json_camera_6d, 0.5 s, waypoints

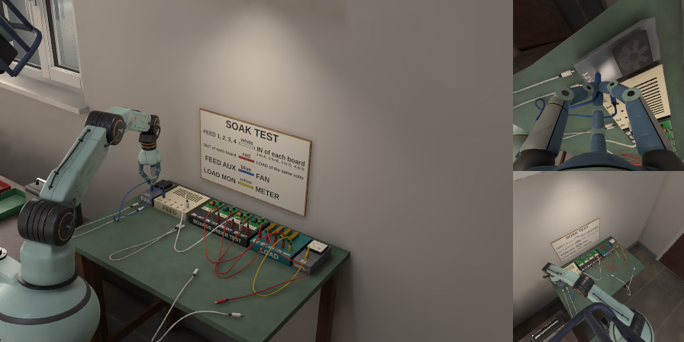R -425 42 2196, -2 89 45, 100 6 -7, 2, tips 0 -7 146, 7 5 147, -11 5 148. Base. Camera 1131, 3 -89 -45
{"arm": {"position": [-0.425, 0.042, 2.196], "rotation": [0.092, -0.449, 0.889, 0.995, 0.064, -0.071], "gripper": 0.002, "thumb": [0.000, -0.007, 0.146], "index": [0.007, 0.005, 0.147], "middle": [-0.011, 0.005, 0.148]}, "base": [0.000, 0.000, 0.000]}

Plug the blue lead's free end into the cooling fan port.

{"arm": {"position": [-0.428, 0.042, 2.201], "rotation": [0.092, -0.448, 0.889, 0.995, 0.063, -0.071], "gripper": 0.000, "thumb": [0.000, -0.006, 0.146], "index": [0.005, 0.003, 0.146], "middle": [-0.005, 0.003, 0.146]}, "base": [0.000, 0.000, 0.000]}
